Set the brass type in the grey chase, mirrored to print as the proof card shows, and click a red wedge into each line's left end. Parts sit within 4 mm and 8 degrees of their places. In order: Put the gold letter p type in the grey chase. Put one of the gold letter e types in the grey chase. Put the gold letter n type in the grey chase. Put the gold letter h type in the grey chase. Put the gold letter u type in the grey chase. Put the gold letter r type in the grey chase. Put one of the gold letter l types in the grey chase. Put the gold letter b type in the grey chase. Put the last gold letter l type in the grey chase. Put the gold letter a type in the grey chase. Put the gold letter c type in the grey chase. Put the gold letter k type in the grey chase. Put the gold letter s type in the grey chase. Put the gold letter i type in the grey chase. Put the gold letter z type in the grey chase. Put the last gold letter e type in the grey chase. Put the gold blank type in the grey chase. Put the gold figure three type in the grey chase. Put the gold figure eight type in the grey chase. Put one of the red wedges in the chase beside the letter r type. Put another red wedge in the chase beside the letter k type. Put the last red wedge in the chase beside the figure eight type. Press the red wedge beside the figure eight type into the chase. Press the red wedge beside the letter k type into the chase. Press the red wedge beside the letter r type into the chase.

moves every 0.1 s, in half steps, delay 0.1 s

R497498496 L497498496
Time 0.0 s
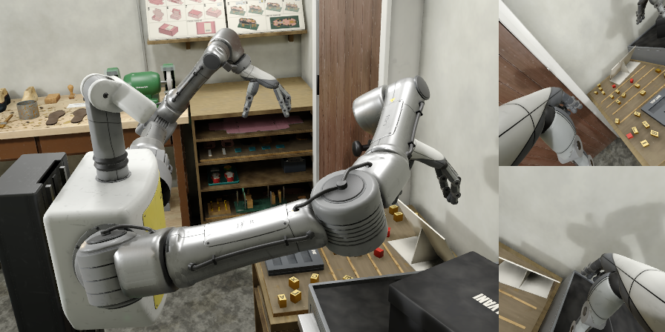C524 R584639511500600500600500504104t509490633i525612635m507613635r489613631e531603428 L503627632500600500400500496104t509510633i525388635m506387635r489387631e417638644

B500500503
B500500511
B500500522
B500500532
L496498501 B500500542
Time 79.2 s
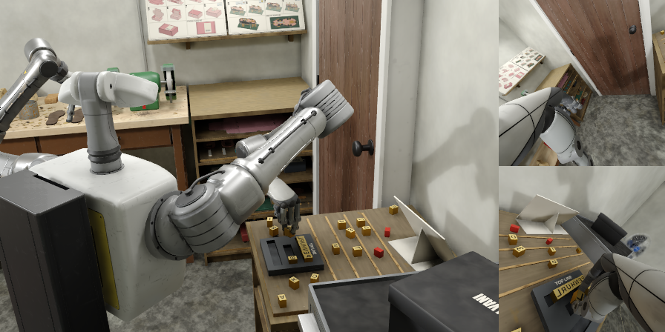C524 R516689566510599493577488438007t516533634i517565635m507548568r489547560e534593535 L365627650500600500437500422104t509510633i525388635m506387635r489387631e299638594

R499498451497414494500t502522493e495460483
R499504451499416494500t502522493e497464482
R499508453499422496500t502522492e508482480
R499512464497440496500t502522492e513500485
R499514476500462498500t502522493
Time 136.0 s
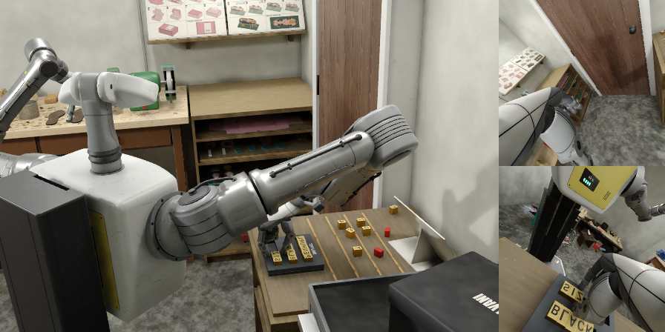C524 R505699556500600500401500489014t515530633i518573635m507549568r489547560e560600499 L365627650500600500437500422104t509510633i525388635m506387635r489387631e299638594

R502480498t499495501i500499500
R504466499500498500500t499495501
R516464507500484500500t500498501
R530472517498468498500t500502500i499501500m500499505r500498504
R549484531496446499500m500499506r500497507
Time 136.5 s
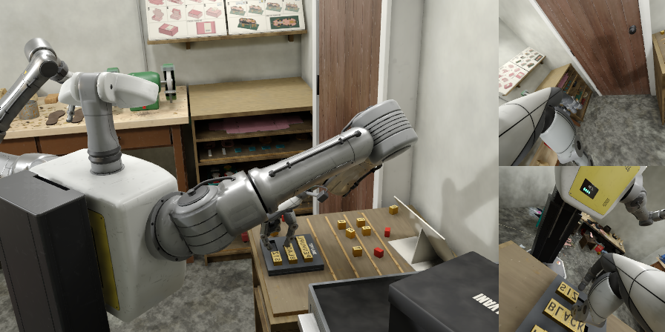C524 R510691558500600499404500473017t515527634i518572635m507548570r489546562e559597500 L365627650500600500437500422104t509510633i525388635m506387635r489387631e299638594

R565492543496428499500i499501500m499500506r500497507e467512586
R572496549495420497500t500502500m499500506r500499506
R572498549495418495500t500501500i499500500m500500502r500500504
R570498546497418494500m500500502r500500503
R570500546499420492500m500500502
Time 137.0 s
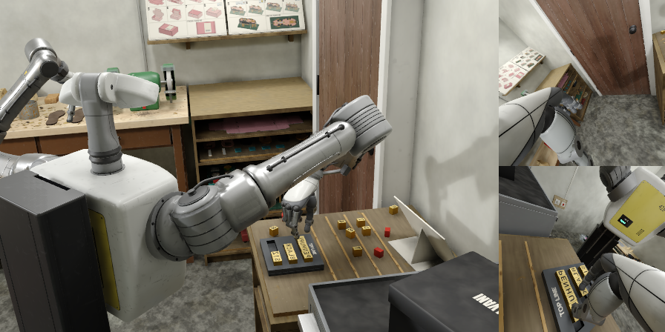C524 R530691572503600498447500415016t515529634i516573635m507548576r489544571e550601521 L365627650500600500437500422104t509510633i525388635m506387635r489387631e299638594

R572500545499418492500e450508571
R574500545499418492500m500500502e451502562
R572498547500418492500m500500502
R572498545500418492500m500500502
R574498545502418491500
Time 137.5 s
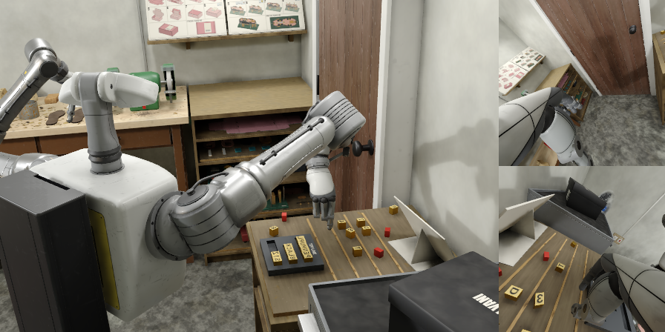C524 R548691584508600501513500401015t515529634i516573635m507547579r489544571e539602534 L365627650500600500437500422104t509510633i525388635m506387635r489387631e299638594

R574498545502418491500
R574498545503418493500
R576498545505418493500
R578498544507418495500e509484484
R576498545505418495500
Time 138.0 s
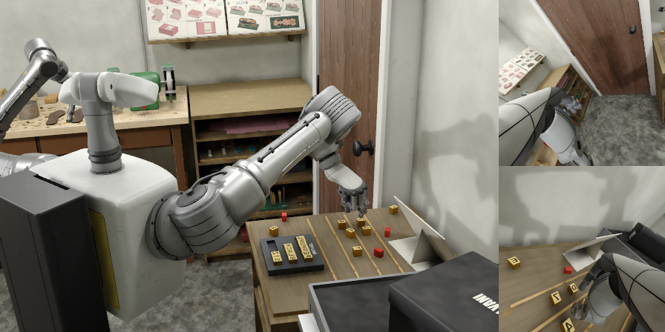C524 R568691597508599510577501436015t515529634i516573635m507547580r489544571e539598533 L365627650500600500437500422104t509510633i525388635m506387635r489387631e299638594

R576498545505418495500
R576498545507418497500
R576500545508418499500
R576502545508418500500
R574504545508420500500
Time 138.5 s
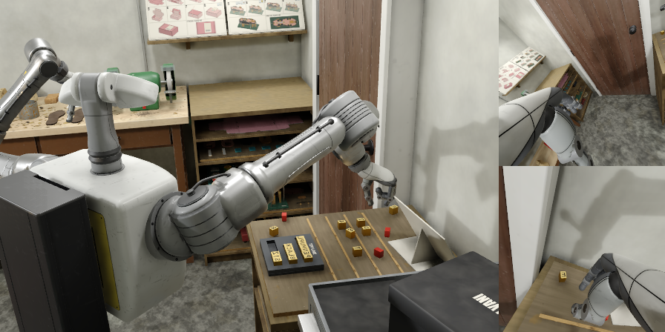C524 R589691611496599516599502514015t515529634i516573635m507547580r489544571e549602523 L365627650500600500437500422104t509510633i525388635m506387635r489387631e299638594

R571508541510426500500
R557512530508444499500
R540514517508462499500
R518510509506480499500
hold
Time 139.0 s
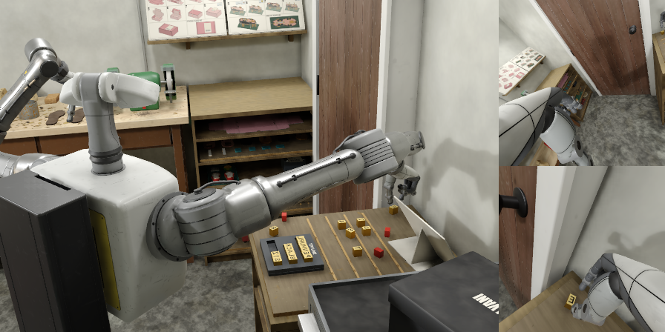C524 R600694618490598517587501550015t515529634i516573635m507547580r489544571e556619517 L365627650500600500437500422104t509510633i525388635m506387635r489387631e299639594

R500498498
hold
R499504496
R494522501
R489538506502498500500
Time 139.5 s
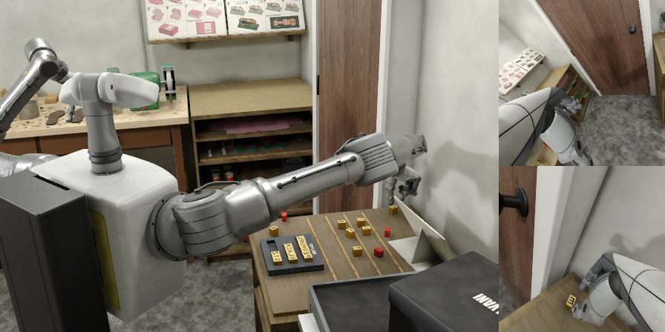C524 R599698619490598518587500550015t515529634i516573635m507547580r489544571e556620517 L365627650500600500437500422104t509510633i525388635m506387635r489387631e299638594

R493536505
R498522500t500501500i500498500
R499508496t501504500i500495500
R499500496i500495500
Rt500504500i500495500
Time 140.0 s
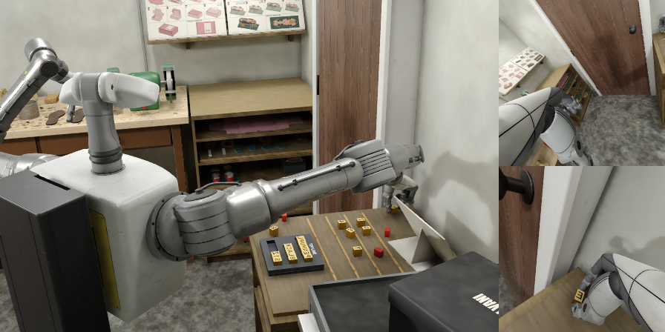C524 R598702619490598518586500551011t515531634i516569636m507547580r489544571e556624519 L365627650500600500437500422104t509510633i525388635m506387635r489387631e299639594

Rt500503500i500495500
Rt499500500i500498500
Rt500508498i501491497m500500499r500500499
Rt502516495i503484494m500500496r500500497
R499494496t502522493i504480492
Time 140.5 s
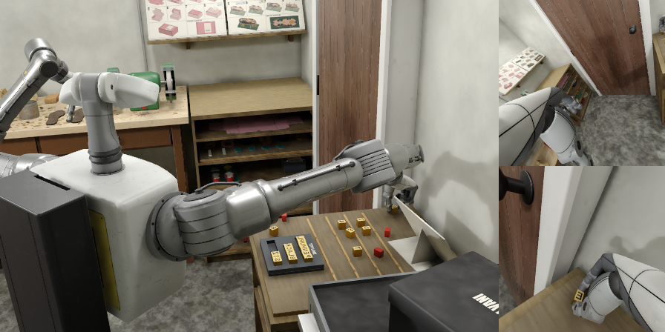C524 R598702619490598518586500551008t516533634i517566635m507547577r489544569e556624519 L365627650500600500437500422104t509510633i525388635m506387635r489387631e299638594

R499474496t502521493m500500497r500500497
R497452494t502521493i503481493m500500497r500500497
R479444484500502500500t502521493m500500497r500500497
R456448472500504500500t502521493m500500497r500500497
R432462454502508498500t502521493m500500497r500501497e495406474
